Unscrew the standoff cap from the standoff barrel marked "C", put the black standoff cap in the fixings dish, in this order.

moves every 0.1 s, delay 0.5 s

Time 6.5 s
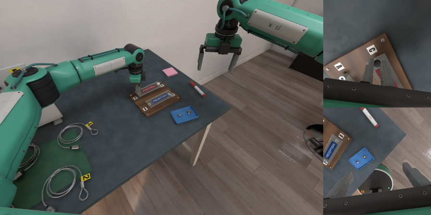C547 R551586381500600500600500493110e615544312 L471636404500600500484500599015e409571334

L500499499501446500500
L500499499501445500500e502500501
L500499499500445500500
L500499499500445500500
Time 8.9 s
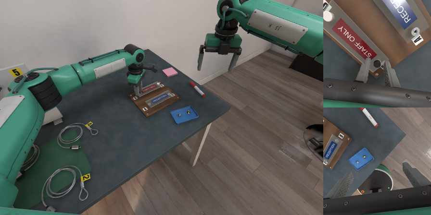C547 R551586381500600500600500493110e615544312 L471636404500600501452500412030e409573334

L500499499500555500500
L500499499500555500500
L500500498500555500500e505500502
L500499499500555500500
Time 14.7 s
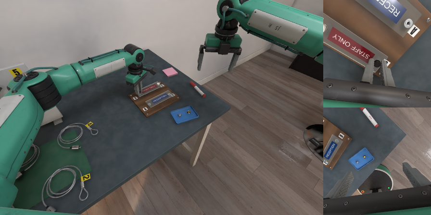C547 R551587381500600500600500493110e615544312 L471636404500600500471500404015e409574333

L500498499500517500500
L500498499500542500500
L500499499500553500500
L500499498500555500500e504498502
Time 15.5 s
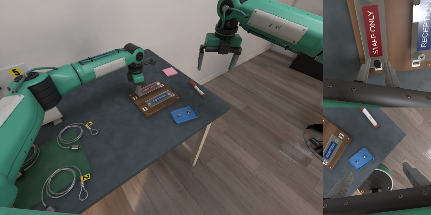C547 R551586381500600500600500493110e615543312 L471636404500600500512500401030e409574334

L499499499500555500500e504497502
L500499499500555500500
L500498499500555500500
L500500498500555500500e504499502
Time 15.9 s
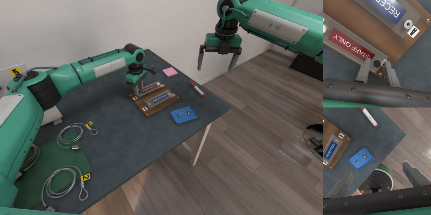C547 R551587381500600500600500493110e615544312 L471636404500600500435500424030e409573334

L500500499500555500500
L500499499500555500500
L500498499500556500500
L500499499500555500500e505497502
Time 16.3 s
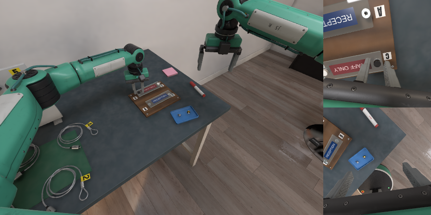C547 R551587381500600500600500493110e615544312 L471636404500600501400500497030e409572334

L500499499500555500500
L500498499500555500500
L499499499500555500500
L500499499500555500500e504497501
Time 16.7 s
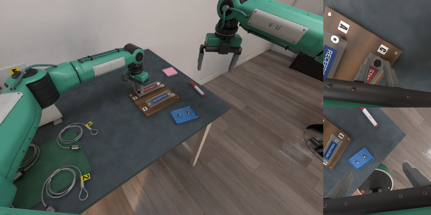C547 R551586381500600500600500493110e615543312 L471636404501600500431500572030e409572334

L500499499500555500500
L500498499500555500500
L500499498500555500500
L500499499500555500500e503498500
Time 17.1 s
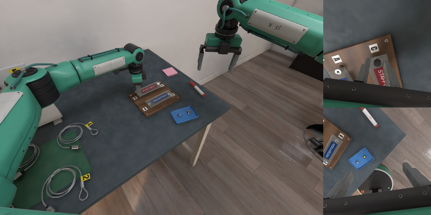C547 R551586381500600500600500493110e615543312 L471636404500600500506500600030e409571334

L499500499500555500500
L500499499500555500500
L500499498500555500500e503500501
L500499499500551499470
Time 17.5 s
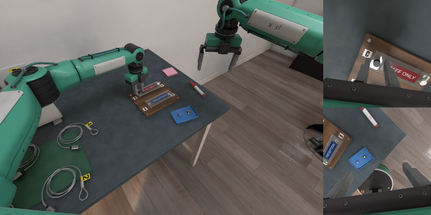C547 R551586381500600500600500493110e615543312 L471636404500600499578501563030e410570334

L499499499500533499500
L500499499500513500500
L500499498500503500500
hold
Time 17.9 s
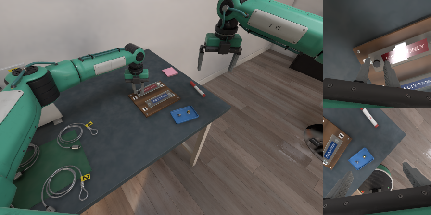C547 R551586381500600500600500493110e615544312 L471636404499600500599501484030e410569334

hold
hold
hold
L500499498500477500500
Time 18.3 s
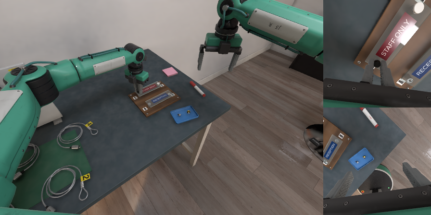C547 R551586381500600500600500493110e615543312 L471636404499600500585501447015e410569334

L500499498500454500500e504500501
L500499498500445500500
L500499498500445500500
L501499498500445500500e504501501
L501499498500444500500
L501499498500444500500
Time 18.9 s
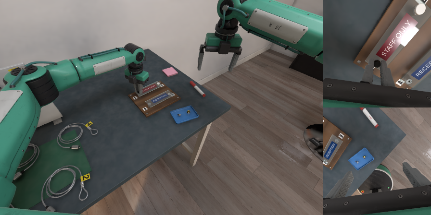C547 R551586381500600500600500493110e615543312 L471636404500600500594500467015e409569334

L501499498500445500500
L501499498500445500500e504501501
L501499499500445500500
L501499499500445500500
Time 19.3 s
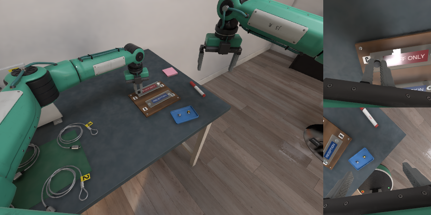C547 R551586381500600500600500493110e615543312 L471636404500600500588500547015e410569334

L501499499500445500500
L501499499500445500500e504502501
L501499499501445500500
L501499499501445500500
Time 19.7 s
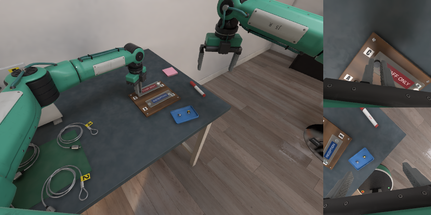C547 R551586381500600500600500493110e615543312 L471636404500600499526500597015e409570334

L501499499500445500500e504502501
L501499499500445500500
L501499499500445500500
L501499500500445500500e504502500
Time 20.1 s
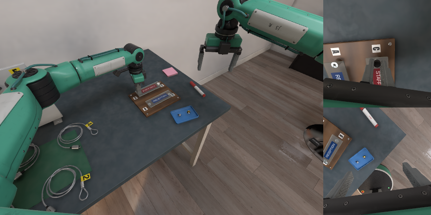C547 R551586381500600500600500493110e615544312 L471636404500600500446501584015e409571334

L501499500501445500500
L500499500501445500500
L500499500500445500500
L500499499500446500500e504502501
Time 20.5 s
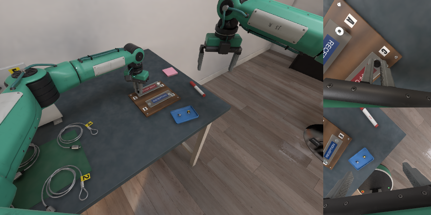C547 R551586381500600500600500493110e615543313 L471636404500600500402500517015e409572334

L500499499501446500500
L500499499500445500500
L500499499500445500500e505504501
L500499499500445501500
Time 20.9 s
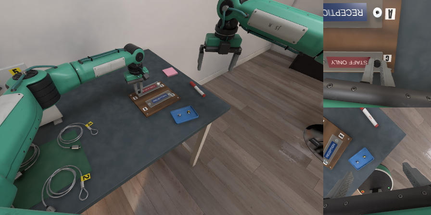C547 R551586381500600500600500493110e615544313 L471636404500600500421500439015e409573334

L500499499500449501500e505501501
L500499499500465500500
L500499499500487500515
L500499499500517500500
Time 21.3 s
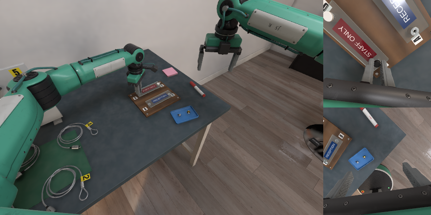C547 R551587381500600500600500493110e615544312 L471636404500600500491500400015e409574333

L500499499500542500500
L500499499500553500500e502497500
L500499498500555500500
L500498499500555499500
